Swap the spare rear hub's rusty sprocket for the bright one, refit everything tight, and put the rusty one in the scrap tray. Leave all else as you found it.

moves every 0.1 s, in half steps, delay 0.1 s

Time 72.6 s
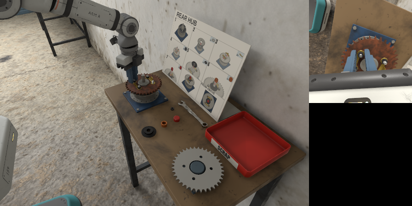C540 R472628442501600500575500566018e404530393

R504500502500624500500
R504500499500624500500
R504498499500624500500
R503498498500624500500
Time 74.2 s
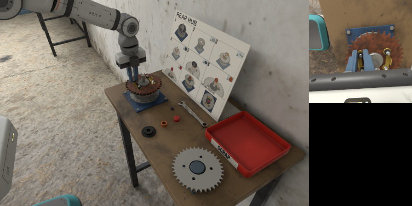C540 R472628442501600500582500558012e404530393

R499500498500474500506
R501500502500566500500
R502500503500614500500
R504498502500624500500
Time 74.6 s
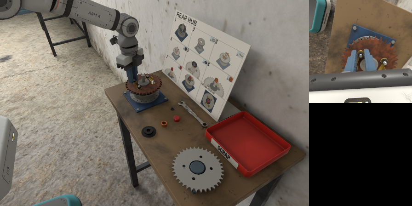C540 R472628442501600500567500574018e403529393

R504498502500624500500
R506500501500624500500
R504500499500624500500
R503500498500626500500
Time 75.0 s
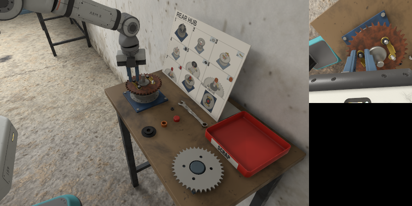C540 R473628442501600500600499494018e404530394

R503498498500626500500
R503500498500616500500
R503500498500574500500
hold
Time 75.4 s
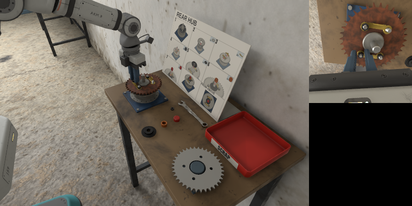C540 R474628442500600500559500419018e404531393

R499498498500504500500
hold
R500500500500492500491
R498500501500450500500
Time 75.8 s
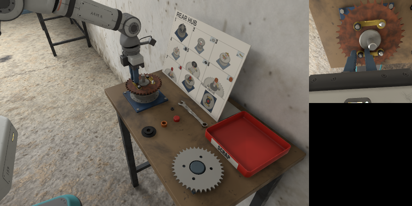C540 R474628441500600500548500412018e404530393

R497500502501406502500
R495498504501382502500
R495498504500376500500
R496498501500374500497
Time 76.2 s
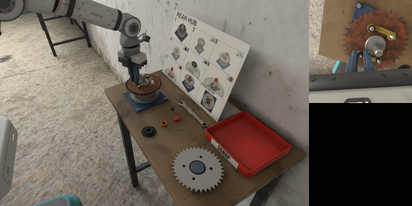C540 R474628442500600500592500461013e404530394

R496498501500376500497
R494498499502376499497
R496498498502376499505
R496498498500376500500
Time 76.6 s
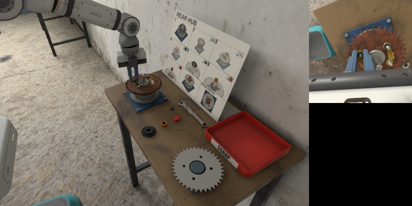C540 R473628442500600500593500538013e404530393

R498498497500392500510
R500498500500474500506
R501498502500566500500
R502500503500614500500
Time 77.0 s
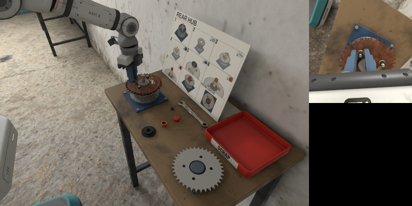C540 R472627442500600500560500580022e403529393

R504500502500624500500
R503500500500624500500
R503500500498624501500
R504500499498624501500
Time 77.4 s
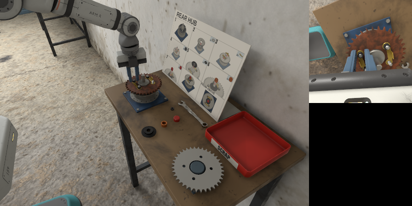C540 R473627442500600500600500505018e404530394

R506500498500624500500
R505500496500624500500
R502500496500608500491
R500500500500526500500
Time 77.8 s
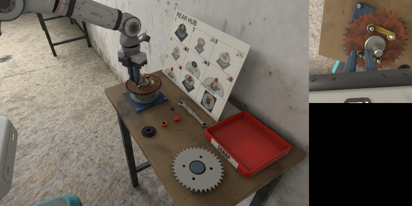C540 R474627442500600500567500426018e405531393

R498498501500436500500
R497498502500386500500
R494498502502376499500
R496498501502374499500
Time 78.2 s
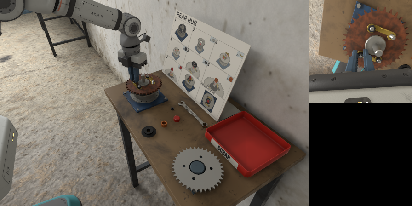C540 R474628442500600500587500451013e404531394

R494498499500376500497
R494498499500376500497
R496498498500376500497
R496498498500376500505
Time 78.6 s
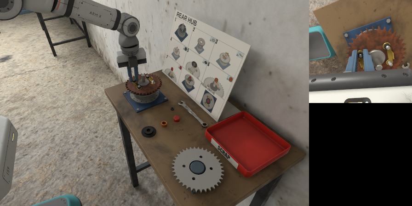C540 R473628442500600500588500548013e404530393

R498498497500392500510
R499498498500474500506
R501498502500564500500
R502498503500614500500
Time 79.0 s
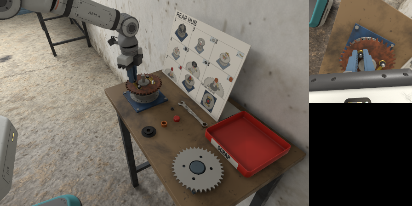C540 R472627442500600500560500580018e403529393

R504500502500624500500
R504500502500624500500
R504500499500624500500
R504500499498624501500
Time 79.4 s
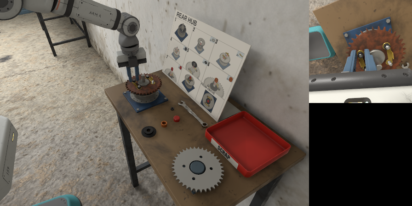C540 R473627442500600500600500505018e404530393

R504500499498624501500
R503500498500624500500
R502500496500608500491
R502498499500526500500
